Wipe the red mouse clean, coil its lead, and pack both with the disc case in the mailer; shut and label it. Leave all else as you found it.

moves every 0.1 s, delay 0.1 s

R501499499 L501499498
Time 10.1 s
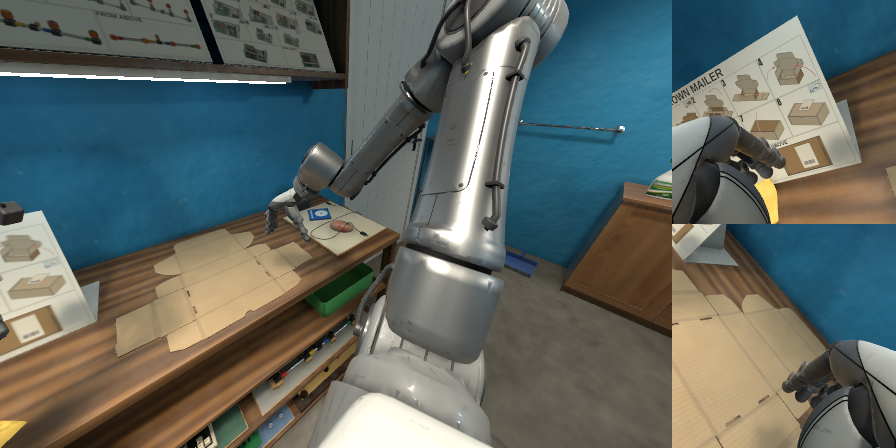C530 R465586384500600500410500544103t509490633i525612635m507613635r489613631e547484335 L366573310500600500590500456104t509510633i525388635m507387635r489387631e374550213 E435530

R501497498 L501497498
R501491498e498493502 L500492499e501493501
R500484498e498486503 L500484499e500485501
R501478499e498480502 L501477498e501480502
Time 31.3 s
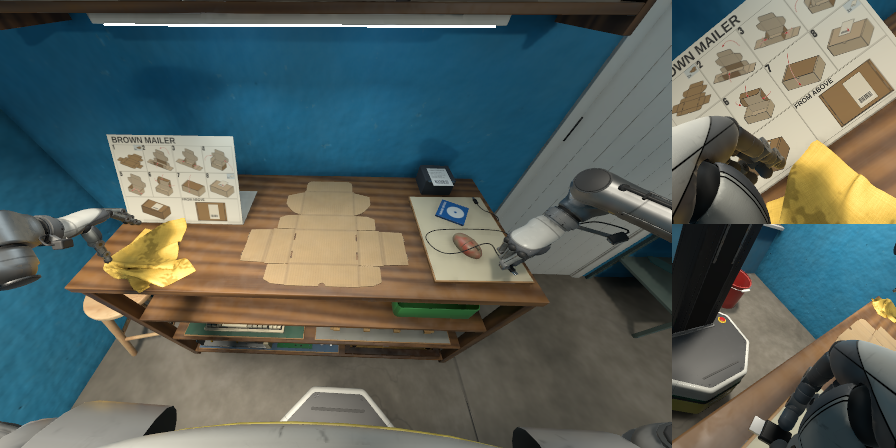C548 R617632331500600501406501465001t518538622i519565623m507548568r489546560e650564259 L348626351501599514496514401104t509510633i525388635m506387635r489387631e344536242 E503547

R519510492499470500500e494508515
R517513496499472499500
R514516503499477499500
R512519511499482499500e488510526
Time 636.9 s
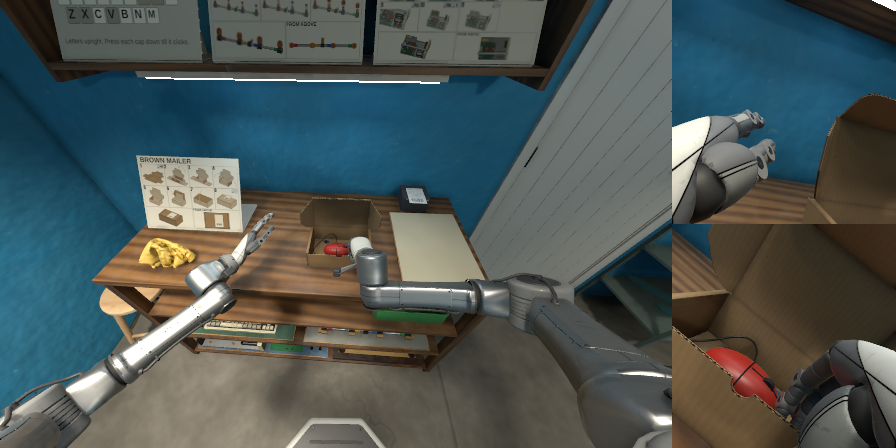C544 R515657371499597524495476597023t515530634i525571635m506569635r489569631e601607303 L451643376583546532509545411040t530396601i529345605m505335610r481343605e376624258 E501543

R501467495i500503500e504486508
R509461492m500501501e512481506
R521465489r500501500e522480499
R533469487e531479491
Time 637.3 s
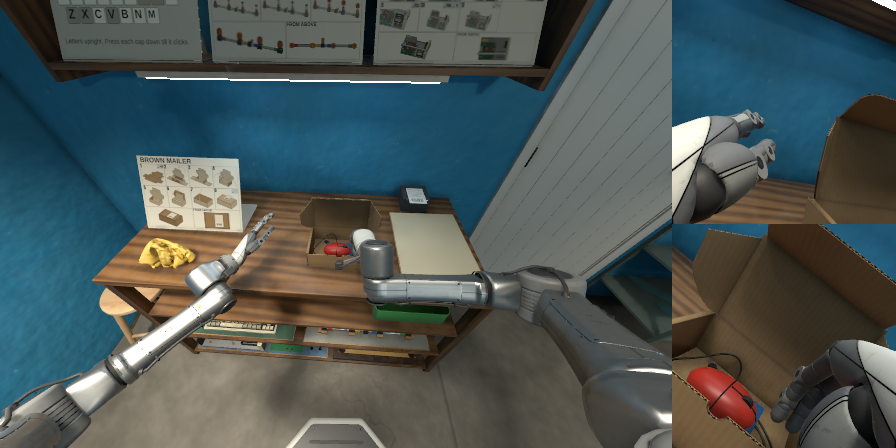C544 R518645369498597525495475597032t515526634i525575635m507575635r489575631e604603304 L451644376583546532509545411040t530396601i529345605m505335610r481343605e377624258 E501543

R542472487e538477485
R547478490e540476481
R548482496e540474478
R550487503e537473476
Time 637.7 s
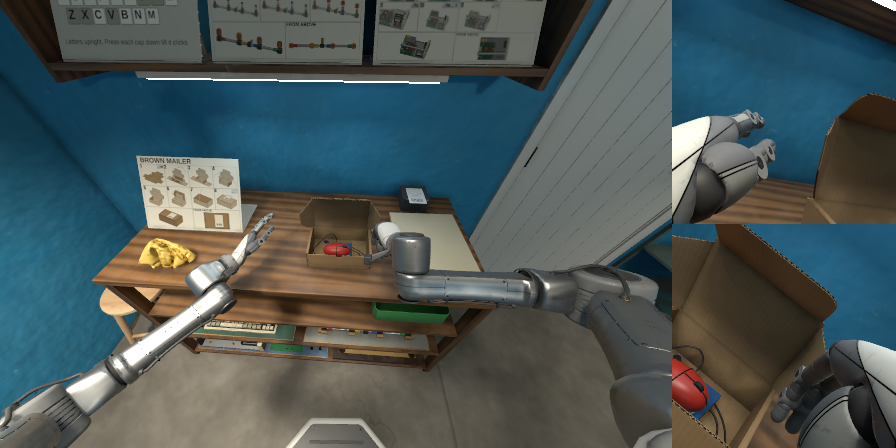C544 R535634364498597525495475597032t515526634i525575635m506575636r489575631e619593298 L451643376583546532509545411040t530396601i529345605m505335610r481343605e376624258 E501543

R551490508e534472475
R552492511
R550492511
R535495507 L500499499
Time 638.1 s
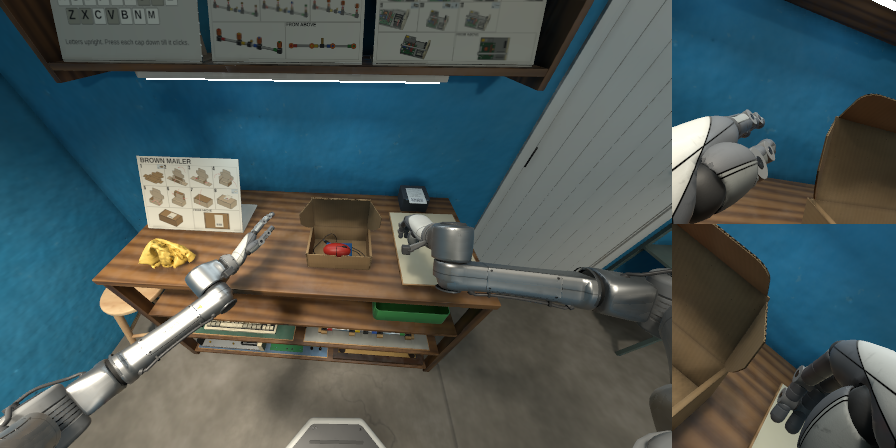C544 R556630368498597524495476597032t515526634i525575635m506575636r489575631e634582287 L451644376582546532509545411040t530396601i529345605m505335610r481343605e376624258 E501543

R514497502
hold
hold
hold
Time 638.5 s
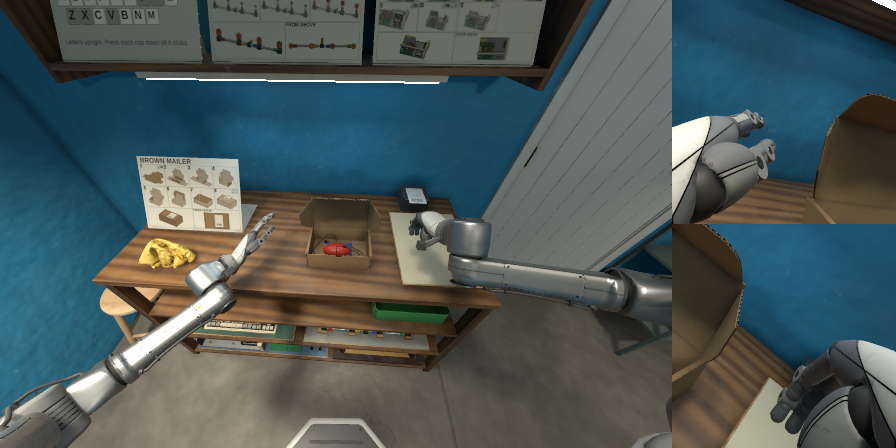C544 R563630369498597524495476597032t515526634i525575635m506575636r489575631e638577282 L451644376582547532509545411040t530396601i529345605m505335610r481343605e376624258 E501543

hold
Lt500501501i500501501
Lt496516516i499508509m500505505r500502502
Lt489550533i498521520m500519515r502510510
Lt483587533i497530523m501533520r505523518
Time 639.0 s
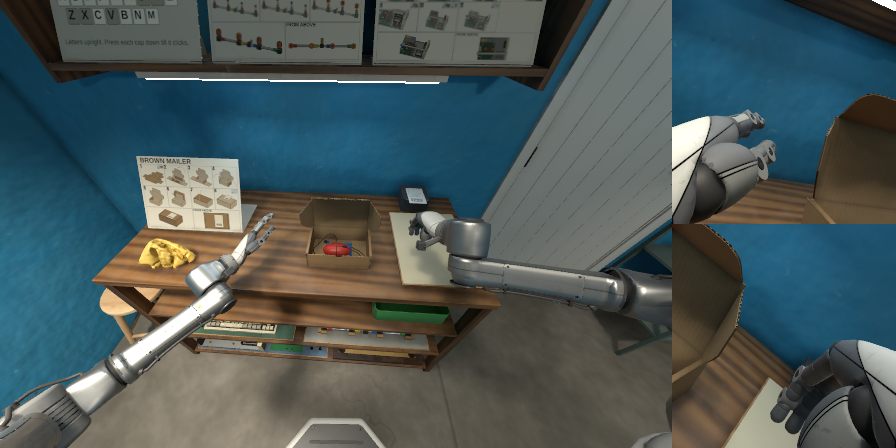C543 R562630369498597524495476597032t515526634i525575635m506575636r489575631e638578282 L451644376582547532509545411041t530399605i529347607m505336611r481344605e376624258 E501543

Lt483596516i497529519m501538516r506529519
Li498519510m501532510r505525514
Li499513506m501520505r503518508
Lt498512497r501513505
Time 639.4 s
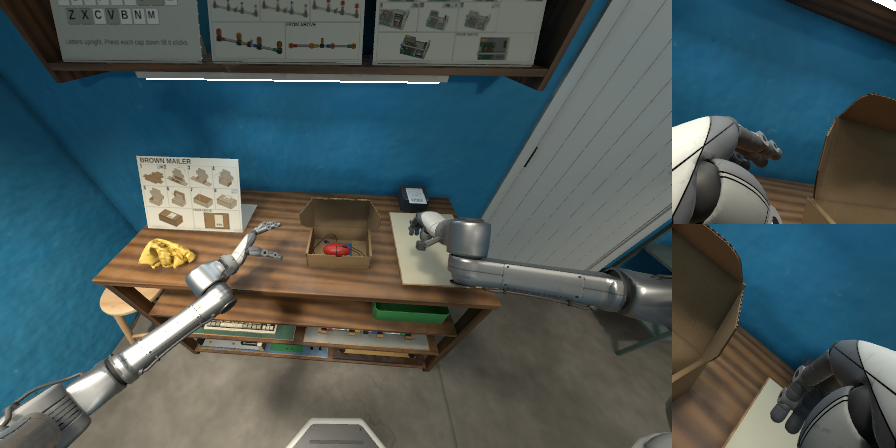C544 R562630369498597524495476597032t515526634i525575635m506575636r489575631e638578282 L451644376582547532509545411103t510498636i525380632m506378633r487373627e376624258 E501543

hold
R500499504496500502500t500498500i500503500m500503499r500503500 L500495505497500504500t500501500i500506501m500504500r500507501
R498498515485499507500 L501486518490498514500t501495501i500509501m500507500r500508500e487475531
R496497524476498512500m500503500 L502479529485497522500t501491501i500510500m500509500r500510500e480455552
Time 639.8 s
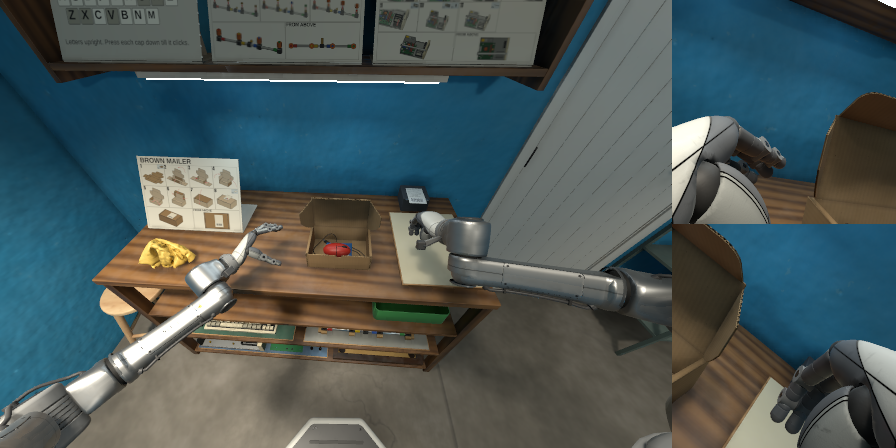C543 R562630370497597522496478597033t515526634i525575635m506575635r489576631e638577283 L451643377581549531509543410104t509510633i525389635m507388635r488387631e376623260 E501543

R495496528474497515500 L501478532484497525500t502489500i500510500m500510500r500510500e481443561
R495495526479498518500 L499481527486498520500t502490500i500510500m500511500r500510500
R496494523492502524500 L498485518491501508500t501491500i500511500m500511500r500511500
R497495520501506528500 L498488512495502498500t501491500i500511500m500511500r500511500
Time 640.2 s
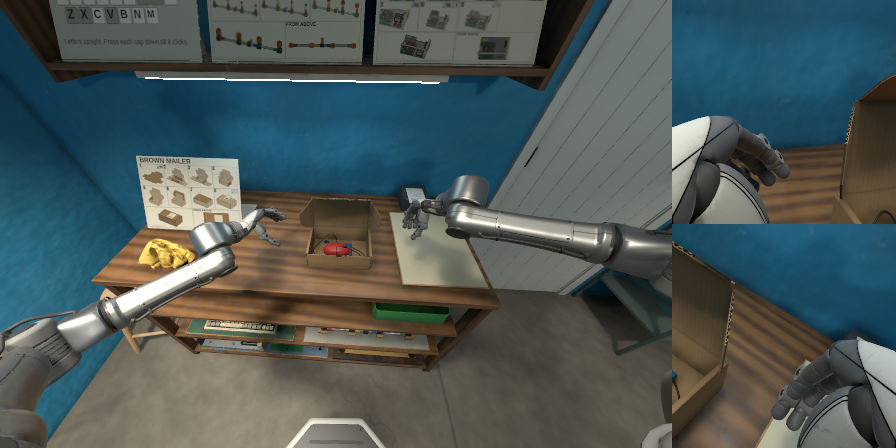C544 R560629379476596488493511599037t514524634i525578635m506578635r489578631e633566293 L451637389561577520502525403080t511497634i525403636m507400635r488399631e369603281 E501543

R498497518505507530500 L499491509496503493500t502490500i500511500m500511500r500511500
R498499519506507530500 L499493509496503492500t502490500i500510500m500511500r500511500
R498502521506507530500e496523497 L498495510496503492500t502490500i500505500m500511500r500511500
R497502521505507529500 L498495510496502492500t502490500i500505500m500505500r500505500
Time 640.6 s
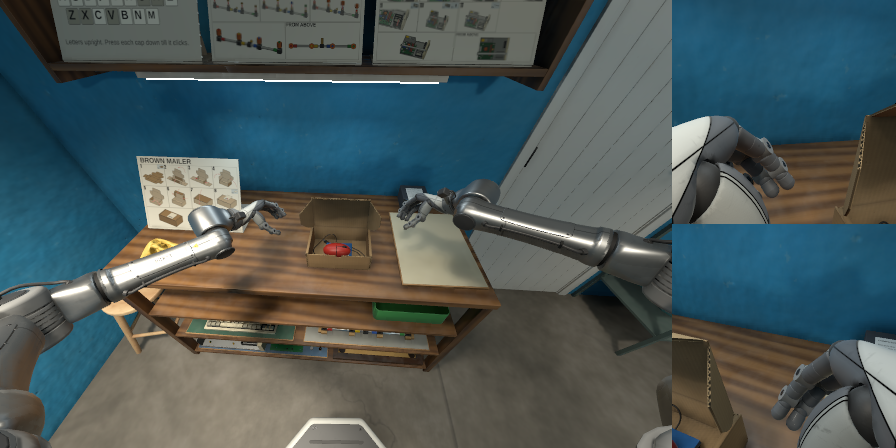C543 R557627389438578495498505600037t514524634i525578635m506578635r489578631e634573291 L450633394567573512499517402054t513486634i525417636m507414635r489414631e367593289 E501543

R495501519505507527500 L498494509496502493500t500497500i500504500m500505500r500505500
R494501514504506521500 L504495506496504492500t500497500
R493501508502504511500 L508496505496505492500m500502500r500502500e509439537
R492500505 L497494510497501493500t500501500e515426540
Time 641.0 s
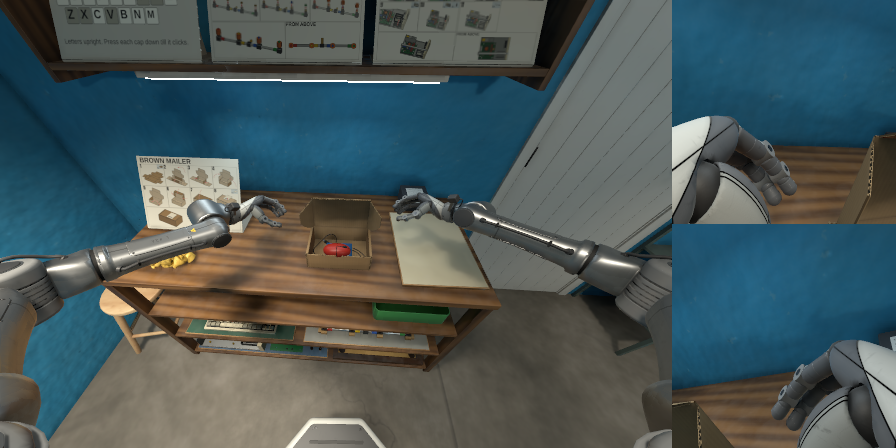C544 R554626398413549506506499600037t514524634i525578635m506578635r489578631e631583290 L451631398576565504496511401041t514479634i525422636m507422635r489421631e368581296 E501543

R490499504 L489492513497499494500t500499500e523434538
R489499503 L491492511496500494500e527452532
R489499503 L497494507496503493500t500498500
R490498503 L499495506496503493500
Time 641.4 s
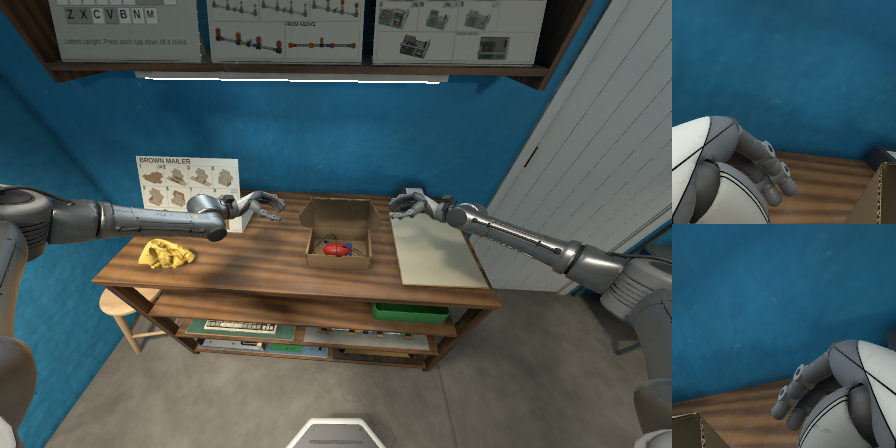C544 R550627401412547507507498600037t514524634i525578635m506578635r489578631e628584293 L450628403582557500495507400039t514478634i525422636m507422635r489422631e375555310 E501543

R489499503e492499510 L501497506495503493500
R490499502e492499510 L503497506496503494500
L506498504
R499499499500500500500 L509498502
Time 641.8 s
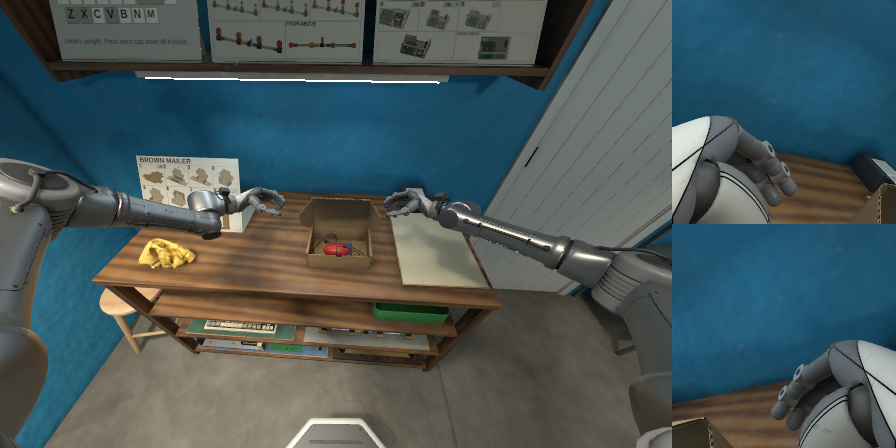C544 R546627403412547507507498600037t514524634i525578635m506578635r489578631e626583296 L450626406588548493491502400038t514477634i525422636m507422635r489422631e382552316 E501543

L510498501
R499498498 L511499501
R499498498 L511500502
L511500502
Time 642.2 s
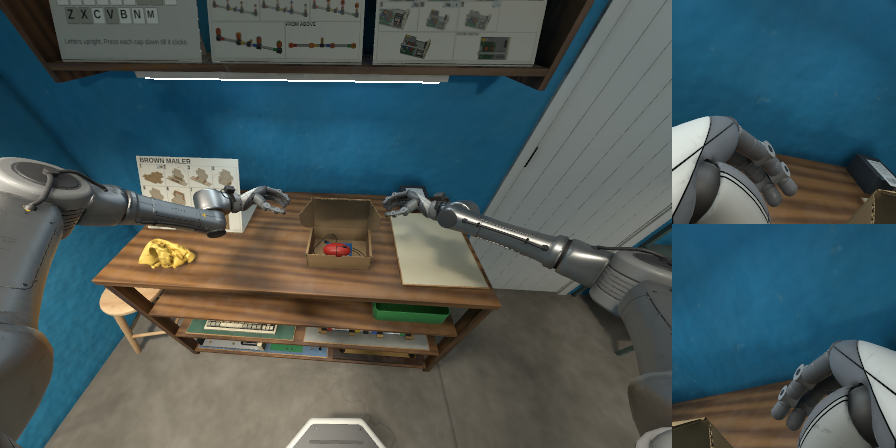C544 R546627403412547507507498600037t514524634i525578635m506578635r489578631e626583296 L454626407588547493491502400038t514476634i525422636m507422635r489422631e384553318 E501543

L511499501
L512499500
L512499501
L510499501
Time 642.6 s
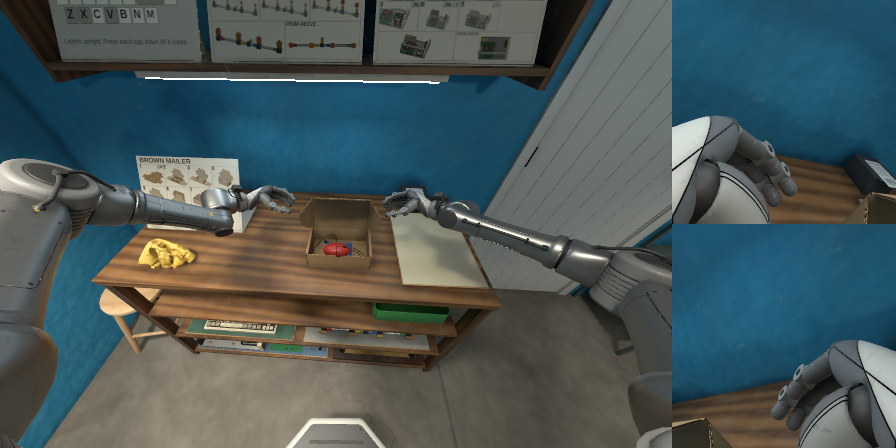C544 R546627403412547507507498600037t514524634i525578635m506578635r489578631e626583296 L459626408588547493491502400038t514476634i525422636m507422635r489422631e386554319 E501543

hold
hold
hold
hold
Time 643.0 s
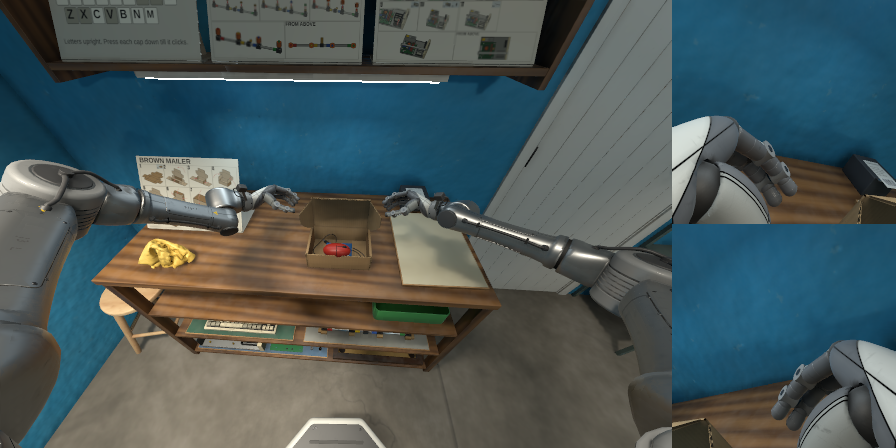C544 R546627403412547507507498600037t514524634i525578635m506578635r489578631e626583296 L461626409588547493491502400038t514476634i525422636m507422635r489422631e387555320 E501543

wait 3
R485498498e491513503 L512498498
R472497499e484524504 L524497497
R468498499 L528498496
R472499499 L526499496
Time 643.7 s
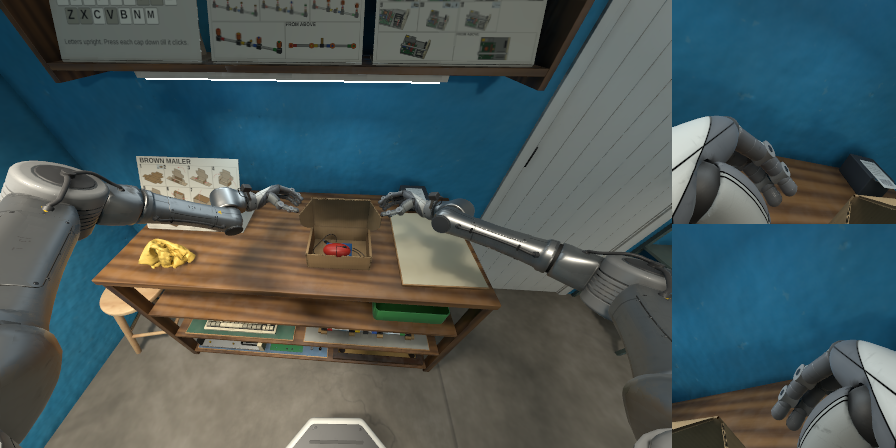C544 R540626403412547507507499600037t514524634i525578635m506578635r489578631e623588296 L466626409588547493491502400038t514476634i525422636m507422635r489422631e388556320 E501543

R474500499t500499501 L523499496
R476501498t500501501i500499500m500498500r500498500 L521500495t500498500i500503500m500502500r500502500
R481502493503499500500t501504500i500496500m500495500r500496500 L520501495t500499500i500501500m500501500r500504500e507510503
R487504488506497500500t500501500i500501500m500499500r500496500 L519501494501500499500t501489498i500506499m500503499e506511502
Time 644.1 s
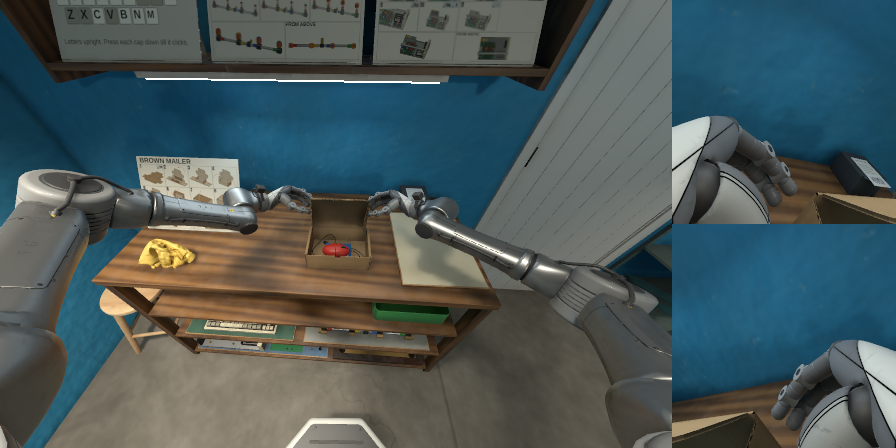C544 R529627403412547507507499600037t514524634i525578635m506578635r489578631e616597297 L476626407588547493491502400037t514476634i525423636m507423635r489422631e389559321 E501543

R493507484509495500500t501510498i500496499m500498499 L513502489504502499500t502478494i499512497m500506498
R497508481512494500500t501516496i499492498m500496498r500496500 L505504485507503500500t502480495i499511497r500504500
R498510479515493499500t501512498i499491499m500495499 L501506483510505499500t500491498i499506499m500504500r500505500
R497511480515492499500t500508498i499492499m500495499 L500508481512506499500t498504502i500502500m500500501r500505500
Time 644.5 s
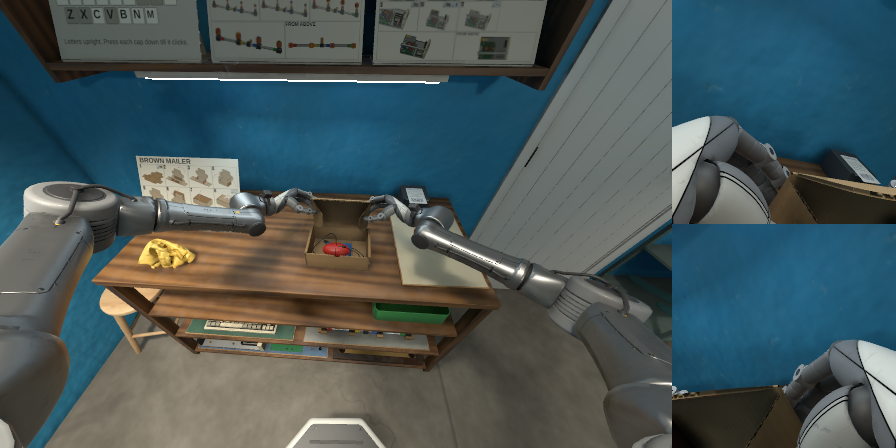C544 R526629398412547507500486599028t515531633i525576635m507575635r489574631e617600294 L481628404588547493488507401017t517462631i524430634m507428634r489426631e388564319 E501543

R498508487509495500500t499505499i500491498m500496499r500498500 L499511481513507499500t498505502i500501501r500504500
R499504495503498500500t499507498i500492498m500495499r500497500 L499511483513507499500t498503501m500500501r500501500
Rt499507498i500494499m500498500 L500508488508505499500t499500500m500501500
Rt498503500i499498500m500500501 L501503494503502499500t499500500
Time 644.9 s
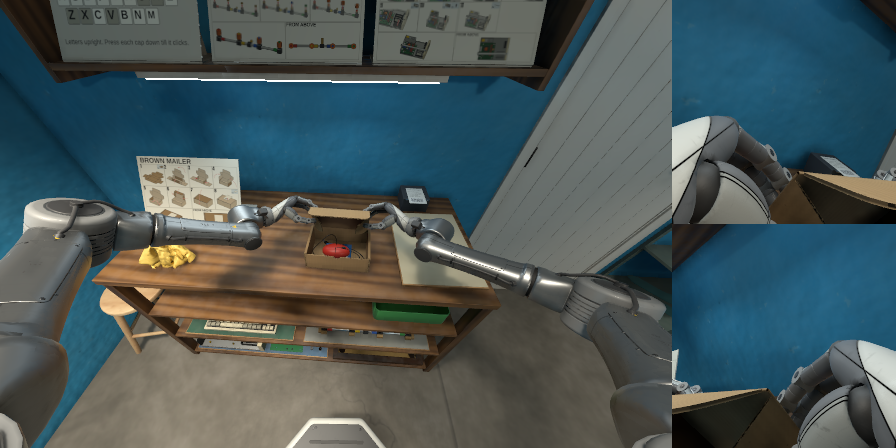C544 R525632393412547507493472596018t516535632i525570634m507570634r489570631e620598294 L480631397588548493479526406021t516467633i525430635m507428635r489430632e386570317 E501543

Rt498500501i500499501r500498500 Lt499500500i500502499
Rt498499501i500500501 Lt499501500
Rt498499500r500498500 Lt499501501i500501500
Rt498499500i500501500r500499500 Lt499501501
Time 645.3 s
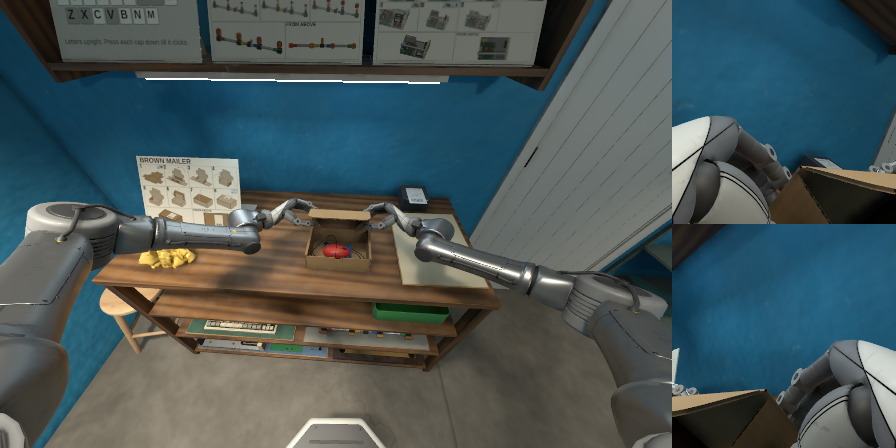C544 R526633393412547507493472596019t516535633i525570635m507570635r489568632e620597294 L480632396588547493478528407022t516467633i525429635m507429635r489430632e386571317 E501543

R499499498t498499500 L501500498t499501500
Rr500498499 Lt499500500m500500501
Rm500501500
Ri500501500r500499499
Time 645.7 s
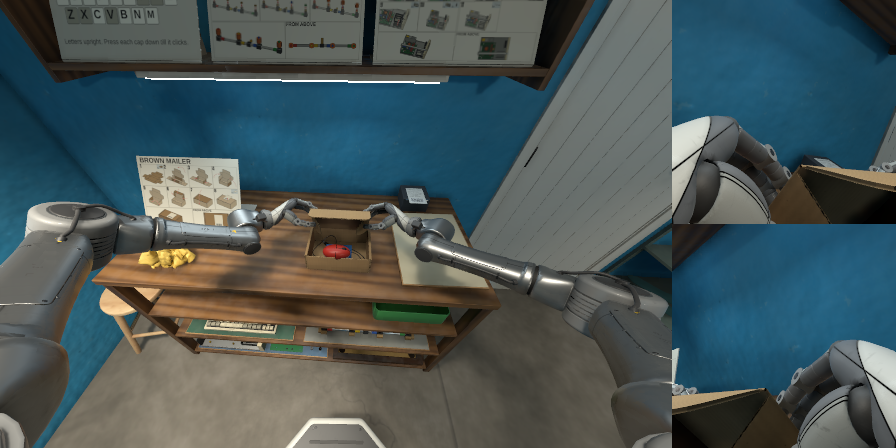C544 R526633393412547507493472596021t516533634i525571635m507570635r489568632e620597294 L480632396588547493478528407025t515469634i525429636m507429635r489430632e386571316 E501543

Rt500499500
R499500493502499500500 L499501493502501500500
R498503484506497500500r499500500 L495503484506503500500
R498506478510495499500 L493506479510505499500
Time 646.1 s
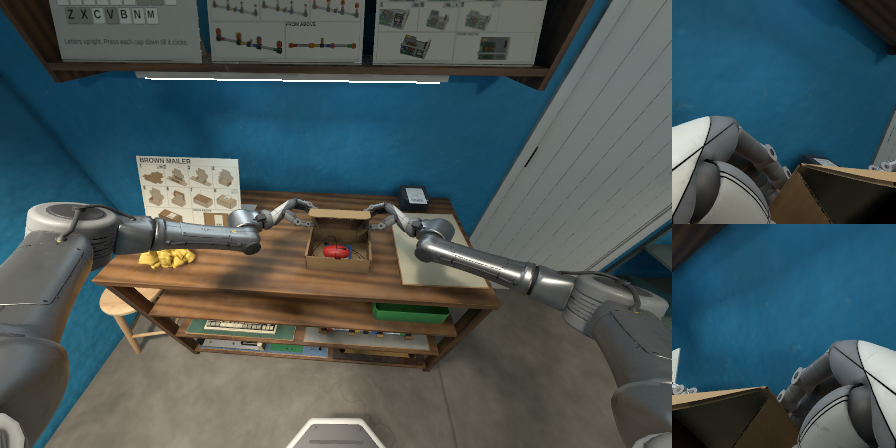C544 R526633392412547507492471595024t515531634i525572635m507571635r489569631e620597294 L480632395588547493477529407025t515470634i525428636m507428636r489430632e385571316 E501543

R499510479514493499500 L494510479513507499500r500501500
R501513482515492499500r501500500 L496513483515509499500
R502515485515491499500 L496516485515509499500
R502516486515491499500m500499500 L496517486515509498500r500501500
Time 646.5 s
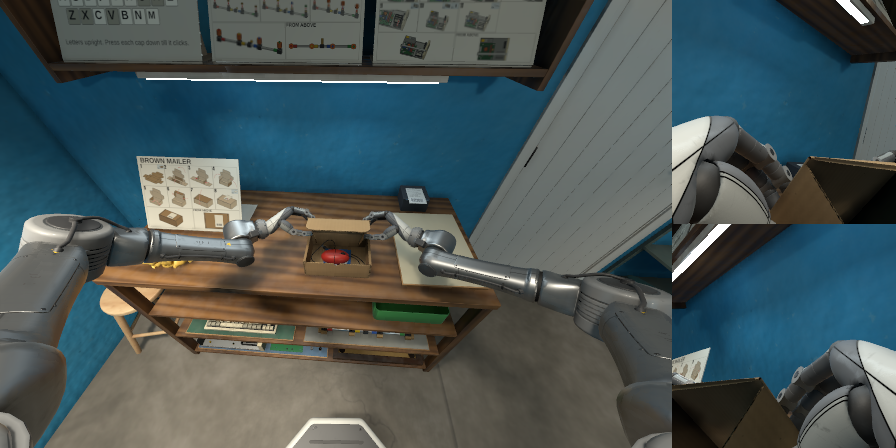C543 R526636385412547508483454587026t515530634i525574636m507572635r488569631e622595293 L478636388588547494469546417026t515470634i525428636m507428636r489431632e383576314 E501543

R501516486516491499500 L496517486516509498500e514517504
R501514489512493499500 L498513488512508499500i500502499e513513504
R500507494505496500500 L499506493506504500500e508508503
Rr499499500 L500502497
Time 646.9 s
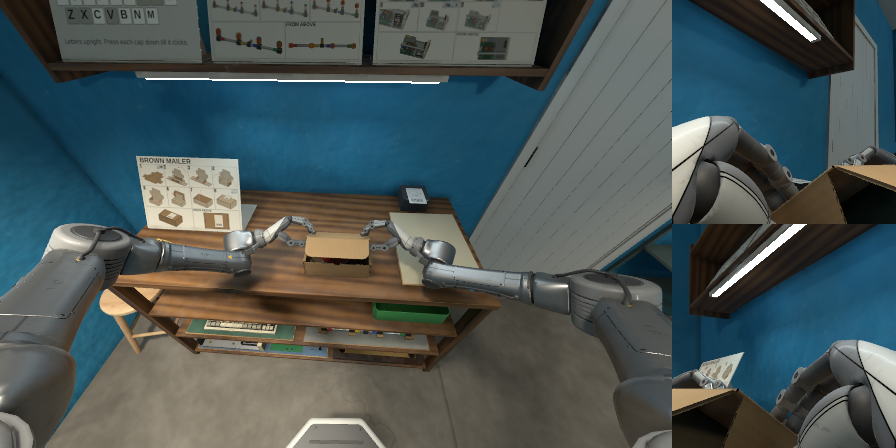C544 R526642380412547508473437573026t515530634i525572635m507572635r489571632e620595295 L476642383588547493461563432026t515470634i525429636m507428636r489430632e387582314 E501543

Rm500499500
R499500498500500500500
hold
hold
R499504497r500498499 L500504497
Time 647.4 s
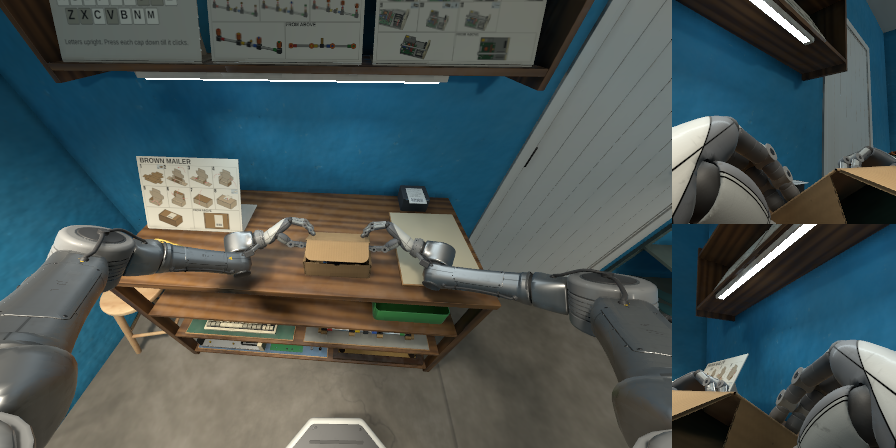C544 R526643379412547507472436572026t515530634i525572635m507573635r488572632e620595295 L476643383588547493461564434025t515470634i525430635m507428636r489430632e387582314 E501543

R501507496 L498506496
R510502498 L489501499
R521493501r500499499 L479493503
R531485502 L469485506
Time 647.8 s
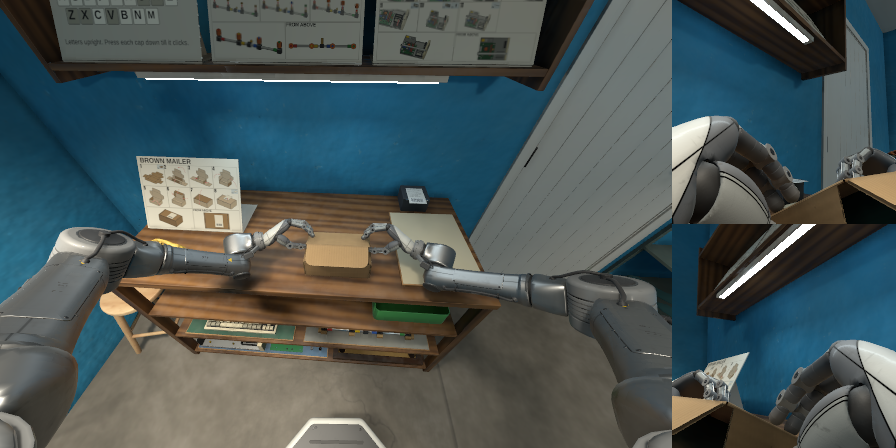C544 R528644379412547507472436572025t515530634i525572635m507573636r488573632e620595295 L474644383588547493461564434025t515470634i525430635m507428636r489429632e387583313 E501543

R537480501t499497500i500501500m500501499r500503500 L464479505t500501500i500498500m500499499r500496500
R540476497i500501500m500502500 L460476501t500503500i500497500m500498499r500495500
R541476492 L458476497m500498500e484479493
R542476485 L456476491
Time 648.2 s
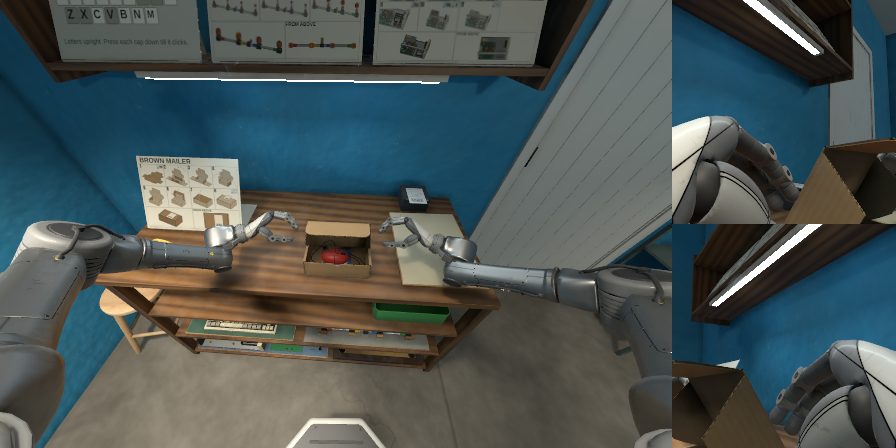C544 R543637379412547507472436572028t515529634i525573635m507573635r488573631e628586292 L459637385588547493461564434026t515470634i525428635m507428635r489428632e380576310 E501543

R540477482 L459477487
R525485487 L474485489
R508495494 L491494495
R500500499
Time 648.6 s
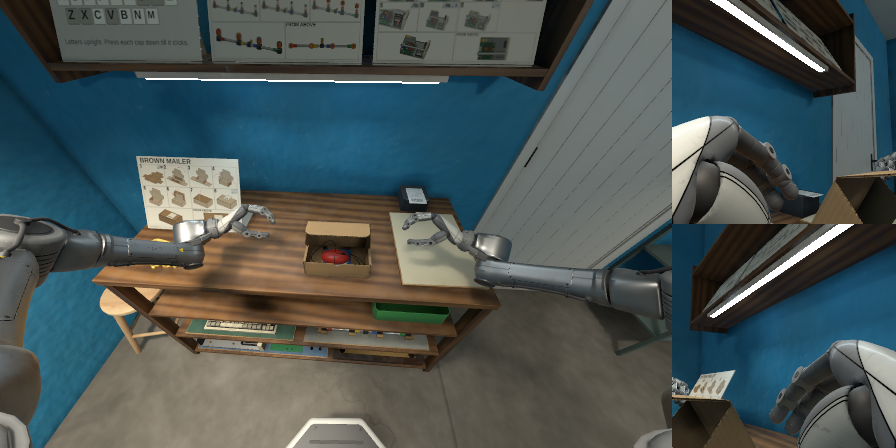C543 R558628373412547508472436572029t515528634i525573635m507574635r488574631e637577285 L444628382588547494461564434029t515472634i525427635m507427636r489426632e371568305 E501543

hold
hold
hold
L500498497
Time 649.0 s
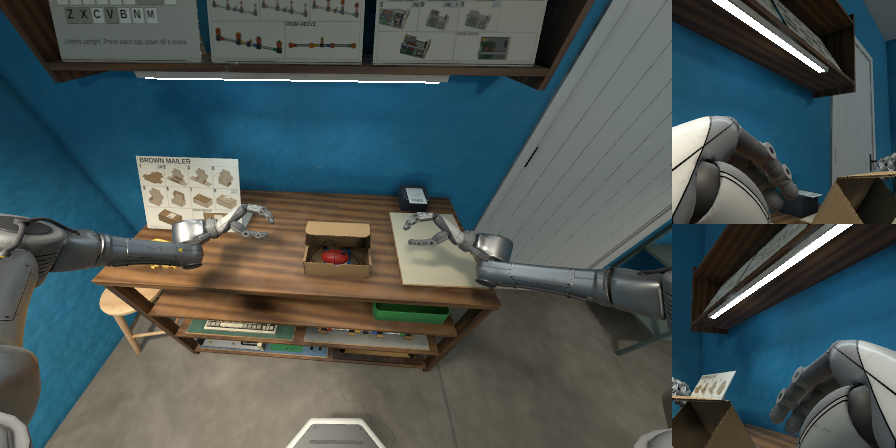C544 R558629373412547507472436572029t515528634i525573635m507574635r488574631e637577284 L443628381588547493461564434029t515472634i525427635m507427636r489426632e371568305 E501543

hold
hold
L500499499
hold
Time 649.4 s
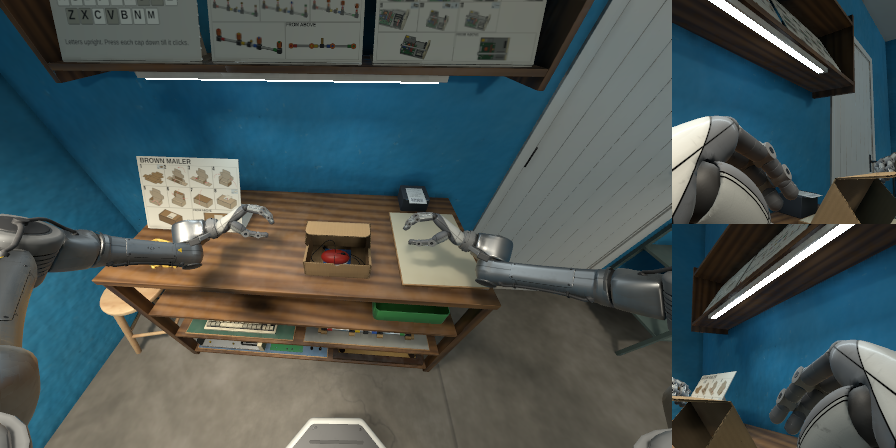C544 R558628373412547507472436572029t515528634i525573635m507574635r488574631e637577284 L443628381588547493461564434029t515472634i525427635m507427636r489426632e371568305 E501543

hold
Lt500497500i500495501m500499500
Lt503484499i502474501m500487503r500494501
Lt508456491i503449492m500452502r498471502
Lt513436475i503434476m499432492r496441492
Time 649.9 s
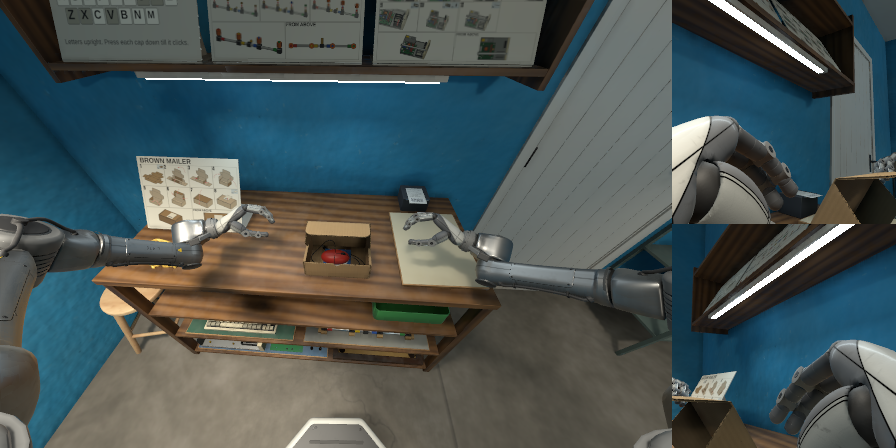C544 R558628373412547507472436572029t515528634i525573635m507574635r488574631e637577284 L443628381588547493461564434031t515468634i526419636m507424636r489425632e371568305 E501543

Lt513440468i501449473m498427473r493430476
Lt508466477i501470478r494452476
Lt503488490i500488489m499479483
Lt500500499i499499500m499496496
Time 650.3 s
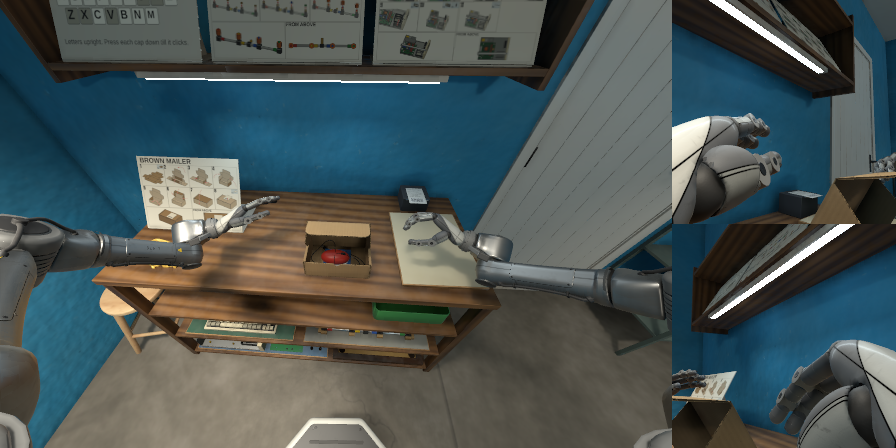C544 R558628373412547507472436572029t515528634i525573635m507574635r488574631e637577284 L443628381588547493461564434039t529401607i528351610m505341618r482352614e371568305 E501543

Lt499507503i493524520m499524516r500508507
Lt497521498i489560532m499575521r502548521
Lt495540488i492586524m501607486r506594501
Lt495544482i497575508m502586454r507593460
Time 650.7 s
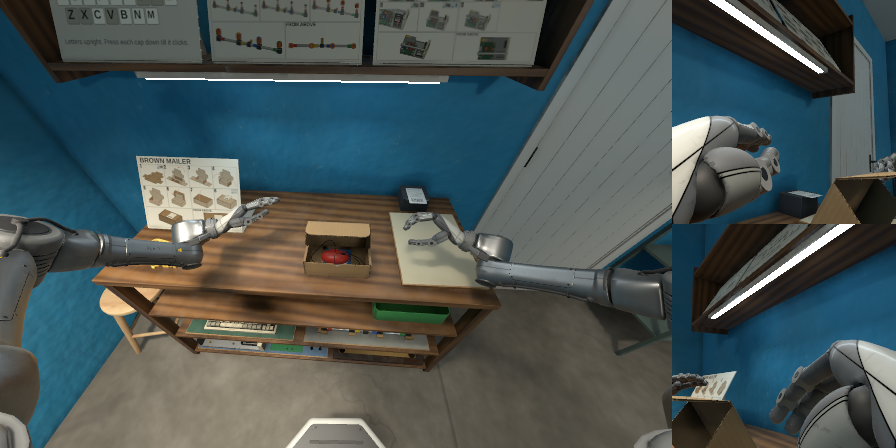C544 R558628373412547507472436572029t515528634i525573635m507574635r488574631e637577284 L443628381588547493461564434020t528405606i522372627m504367632r482363621e371568305 E501543

Li501542499m502541452r506556442
Li501517497r502516459
Lt500504496i500503499m501502492
Lt500504498i500506498m501500495
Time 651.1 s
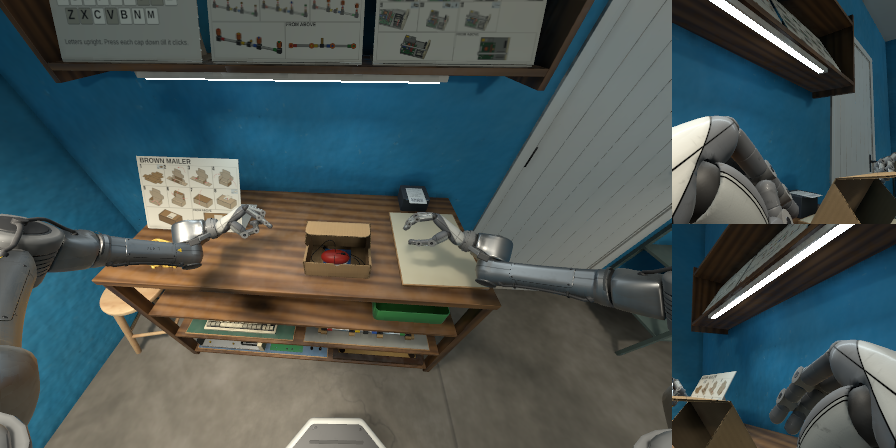C544 R558628373412547507472436572029t515528634i525573635m507574635r488574631e637577284 L443628381588547493461564434000t523449589i518442636m506453586r489456575e371568305 E501543

Rt500503500i500505501 Lr500500499
Rt502515500i502524500m500514504r500506502
Rt508543492i503554490m500545503r499520503 Li500502499
Rt513564476i503564478m499575486r496550496
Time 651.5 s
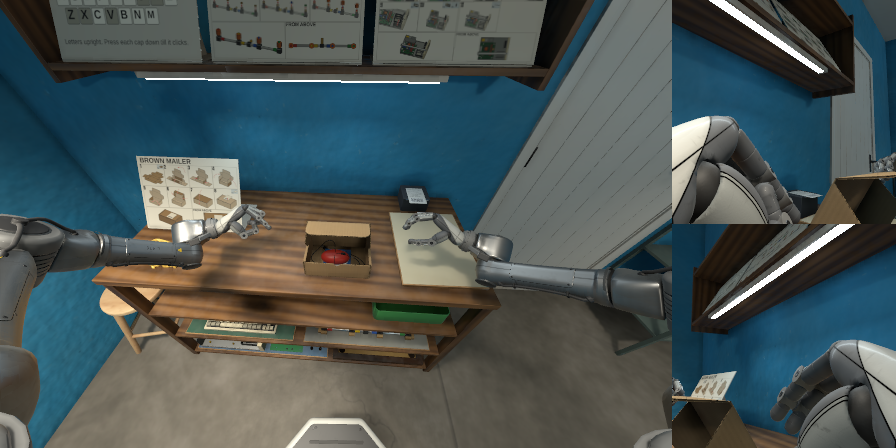C544 R558628373412547507472436572030t515532634i525581636m507577636r488575632e637577284 L443628381588547493461564434000t522452587i519448634m507453581r489457572e371568305 E501543

Rt513560468i502551475m498571474r494565482 Li500500501
Rt508536476i501529479m498542477r494557473
Rt503512490i500512488m499514489
Rt501506494m499507492r498514487
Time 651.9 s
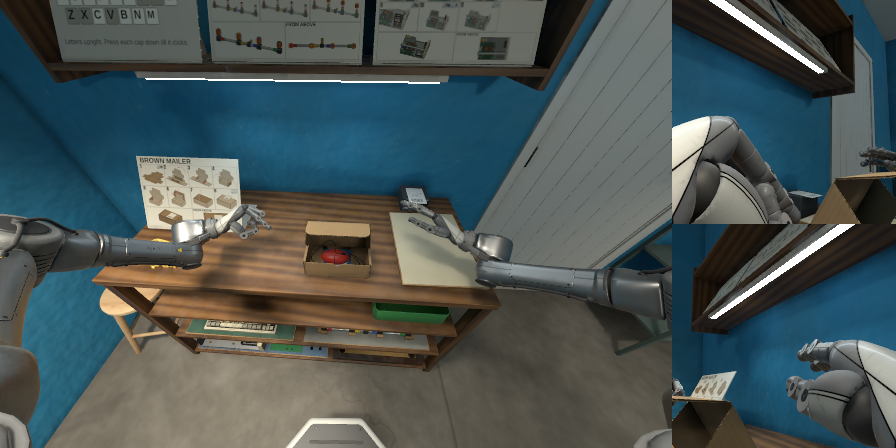C544 R558628373412547507472436572038t529599607i529649611m505658618r483642618e637577284 L443628381588547493461564434000t522452587i518448635m507453581r489457572e371568305 E501543

Ri500503496
R497500494497501498500 L502499500500498503500
R492501485492503495500 L506498503501495510500
R489502477491505491500 L510496505502492515500
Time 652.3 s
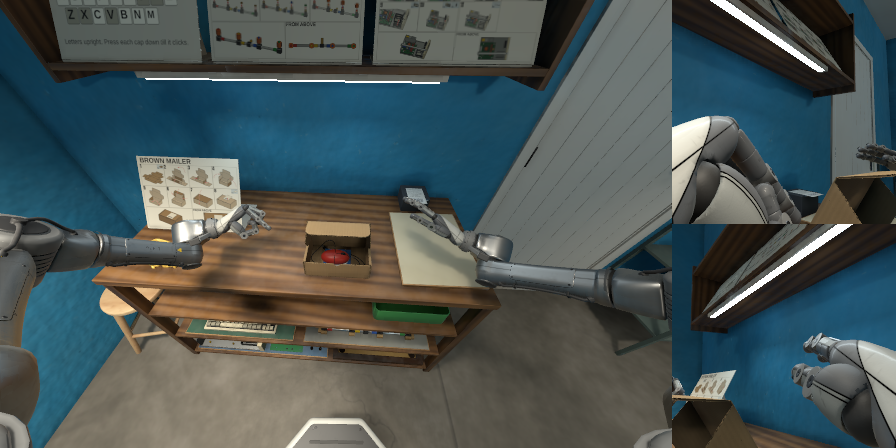C544 R558629372412548507472438573039t530604602i529655605m504665610r481656605e637576284 L444628381587549494460563433000t522453587i519449634m507453581r489457572e371567305 E501543

R488502474495507489500e513494479 L511495505503491517500
R488501475499507488500 L510496505503491516500
R486502476501507489500 L510497505503492515500
R486503478502506489500 L509498506502492514500
